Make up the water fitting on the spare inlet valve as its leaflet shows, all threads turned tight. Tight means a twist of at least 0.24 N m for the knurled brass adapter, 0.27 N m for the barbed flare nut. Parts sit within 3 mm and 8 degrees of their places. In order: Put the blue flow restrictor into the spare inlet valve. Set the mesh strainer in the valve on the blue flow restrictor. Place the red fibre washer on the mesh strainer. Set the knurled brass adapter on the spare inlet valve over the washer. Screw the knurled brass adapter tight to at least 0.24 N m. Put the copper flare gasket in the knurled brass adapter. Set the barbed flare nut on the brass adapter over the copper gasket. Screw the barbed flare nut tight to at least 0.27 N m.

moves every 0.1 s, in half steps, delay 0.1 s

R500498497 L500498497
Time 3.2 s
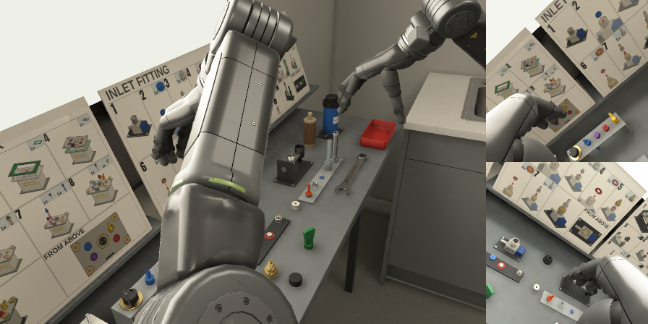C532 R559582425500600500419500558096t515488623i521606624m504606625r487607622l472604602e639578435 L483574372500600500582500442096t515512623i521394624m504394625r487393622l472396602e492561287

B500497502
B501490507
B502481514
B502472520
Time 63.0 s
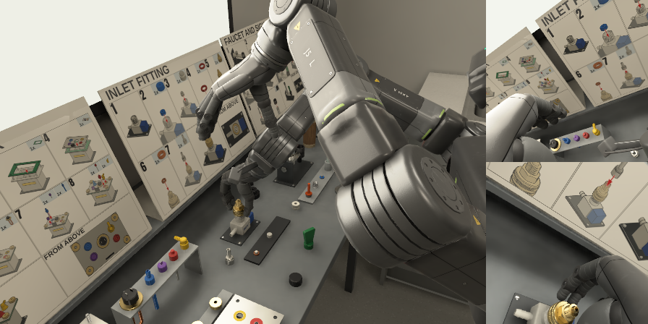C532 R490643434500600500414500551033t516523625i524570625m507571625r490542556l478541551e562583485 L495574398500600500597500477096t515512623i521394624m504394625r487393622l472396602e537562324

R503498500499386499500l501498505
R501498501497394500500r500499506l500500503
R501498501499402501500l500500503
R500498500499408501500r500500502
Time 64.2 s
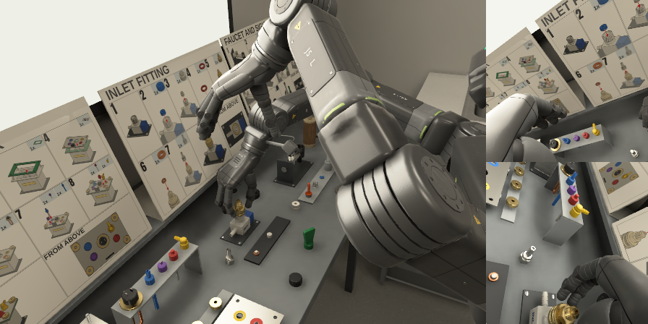C532 R490643434500600500417500444028t515525625i524569626m507569626r490540566l479539559e568596500 L496574398500600500597500477096t515512623i521394624m504394625r487393622l472396602e537562324

R503500500501508499500t500501499i500493499m500500499e500490497
R503498500501520499500i500493499m500500499e502480496
R503498500500536500500t500506498i499497499m500496498
R503498500500560500500t501512497i499496498m499492498r500500498l500500498
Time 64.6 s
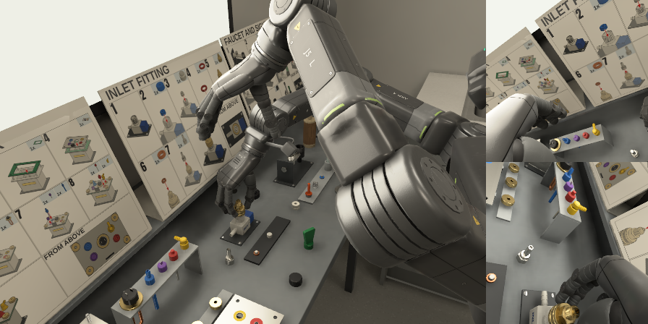C532 R489644434500600500412500452025t515526624i525564626m507568625r490540566l479539559e569593499 L495574398500600500597500477096t515512623i521394624m504394625r487393622l472396602e537562324

R503498500500580500500t502517496i498494498m499491498r500500497
R503498500500596500500t502513497r500500497l501500497e474464455
R501498499500610500500t502513497i498492498r500500497
R501498499500618500500t501512497m500491497r500500497l501501498
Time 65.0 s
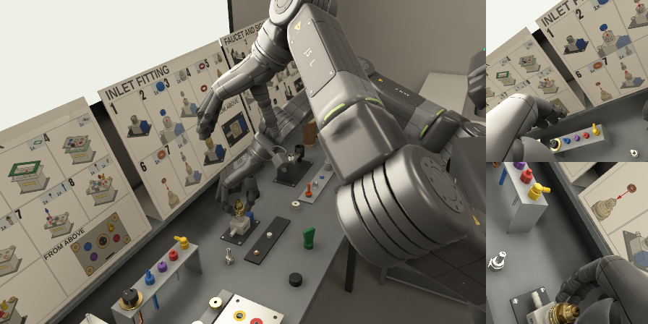C532 R490644434500600500400500506023t515529624i524566626m506568626r490540563l479539556e565586492 L496574398500600500597500477096t515512623i521394624m504394625r487393622l472396602e537562324

R503498500501622501500t501514497i499490498m500490497r500500497l501501498
R503498500501622501500t501516496i499490497r500500497l500500498
R504498502501622499500t501517495i498490497m500490496l500500498
R504498502501622499500r500501497l500500498
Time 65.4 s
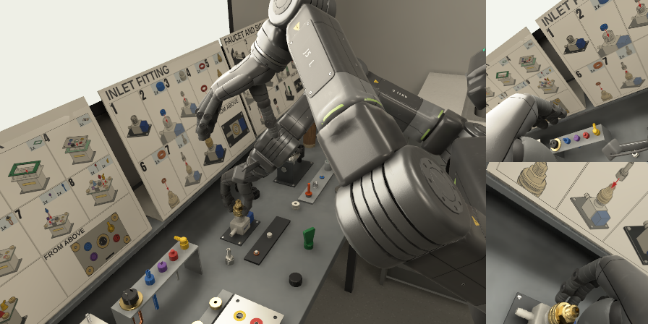C532 R489644434500600500437500577022t516528624i525565626m506567626r490540559l479540554e555583473 L495574398500600500597500477096t515512623i521394624m504394625r487393622l472396602e537562324

R506498500501622499500l500501498e456520398
R506498500500622500500e467518402
R507498502500618500500
R507496499500600500500t499517495r500501499l500501499e480522415 Le500502500
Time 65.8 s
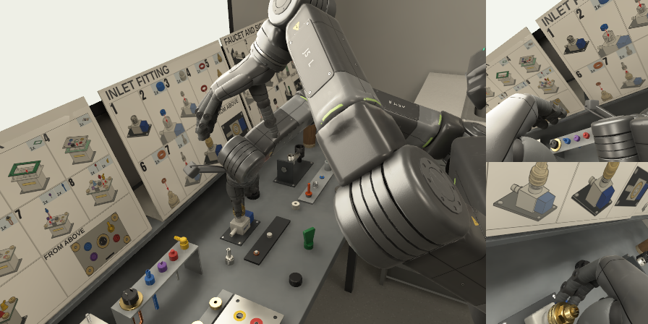C532 R489644435500600500515500599022t516528624i524565626m506566625r490541557l478540552e547587454 L495574398500600500597500477096t515512623i521394624m504394625r487393622l472396602e537561324

R507496499500560500500
hold
hold
hold
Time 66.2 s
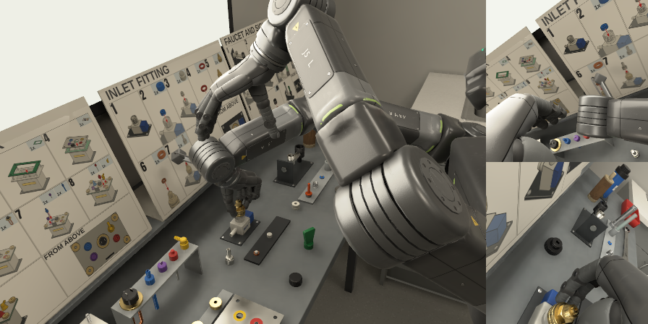C532 R489644435499600501549500587023t517528624i524565626m506566625r490542556l478541551e546588448 L495574398500600500597500477096t515512623i521394624m504394625r487393622l472396602e537561324

R504498502500500500500
hold
R506496500
hold
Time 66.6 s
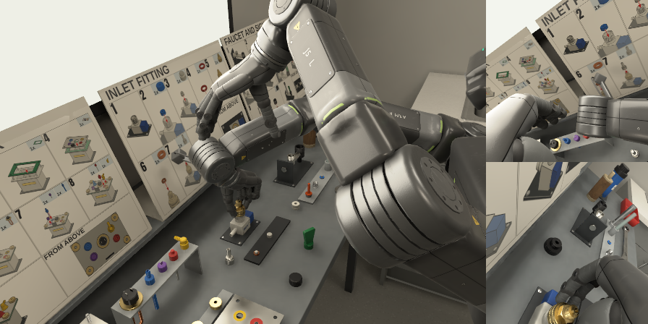C532 R489644435499600501550499587023t516528624i524565626m506566625r490542556l478541551e546588447 L496574398500600500597500477096t515512623i521394624m504394625r487393622l472396602e537561323

Rt498517495m500492497r499501499
R506498500499484499500t499508498i499495499m500496499r500501500
R507498499497462497500t500499500i500501500m499500500r500499500e506496533
R506496497499430499500m500501500r500499500
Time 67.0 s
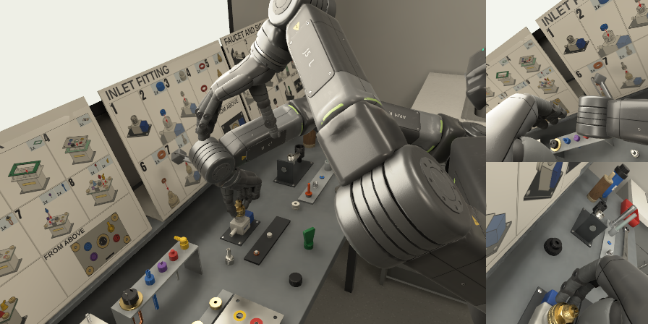C532 R489644435500600501544499590024t517527625i524566626m506566625r490543556l478541551e547587450 L495574398500600500597500477096t515512623i521394624m504394625r487393622l472396602e537561323

R504496499497402500500t499499500i500501500m500502500e525456562
R503496500497384500500t499498500i500501500m500503500
R503498503499380499500t500497500i500502500m500503500
R501500501500380500500t500496500i500503499m500503500
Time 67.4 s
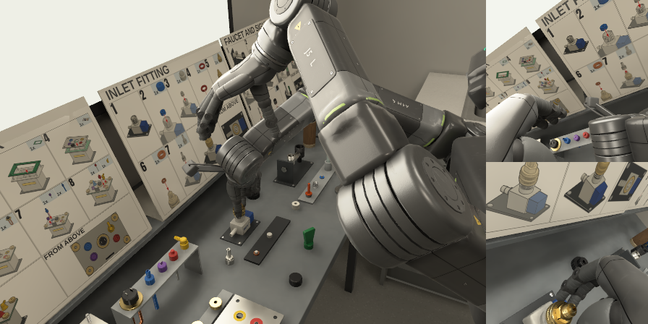C532 R490643434500600500480500598029t517525625i524569626m506569626r490542556l478541551e553579464 L496574398500600500597500477096t515512623i521394624m504394625r487393622l472396602e537561324

R500498500500378500500m500501500
R503498500499380499500t499499500r500500503l500500502
R503496500497382500500i499500500r500499503l500499503
R503498500499384501500r500499507l501498506
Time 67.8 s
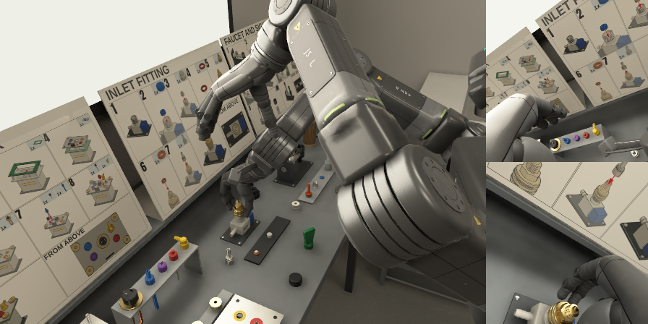C532 R490644434501600501414500552034t516522625i524572625m506571626r490541558l478541552e562579484 L495574398500600500597500477096t515512623i521394624m504394625r487393622l472396602e537562324

R503496500499388501500t499500500l500499504
R501498501499396501500r500500503l500500503
R500498500497402500500r500500502l500500502
R500498500497410500500r500500502
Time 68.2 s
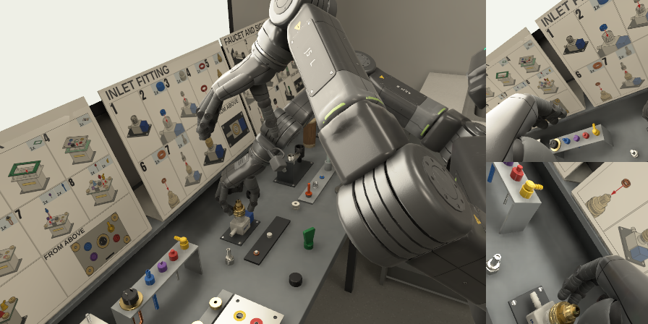C532 R490644434500600501402500479034t515522625i523571625m506571626r490541563l478540557e569588497 L496574398500600500597500477096t515512623i521394624m504394625r487393622l472396602e537562324

R500496500499432501500r500500502
R500496500499466501500l501500501
Rr500500501
hold
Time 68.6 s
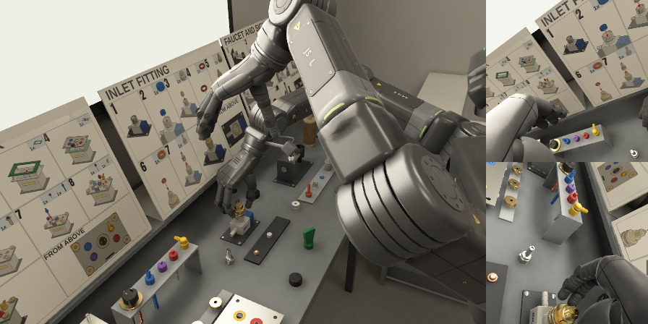C532 R490643434500600500417500444034t515522625i523571625m506571626r490540565l479540559e569594500 L495574398500600500597500477096t515512623i521394624m504394625r487393622l472396602e537561324

Rl500499501
hold
hold
R501500501
hold
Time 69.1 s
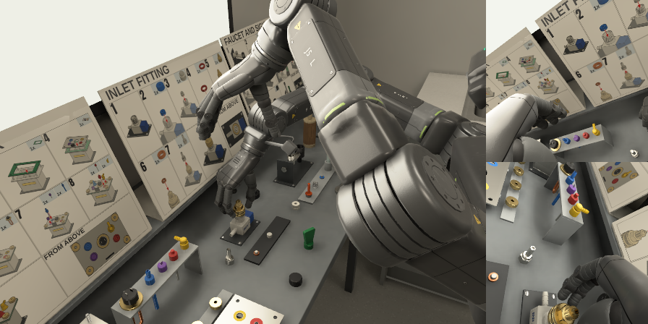C532 R490643435500600500417500444034t515522625i523571625m506571626r490540566l479539560e569594500 L496574398500600500597500477096t515512623i521394624m504394625r487393622l472396602e537561324

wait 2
R503498497t500504500i500497500m500496500
Rt500506500i500496500m500494500
R503498497503502500500t500506500i500495500m500494500
R501498499501508499500t500505500i500495500m500500499
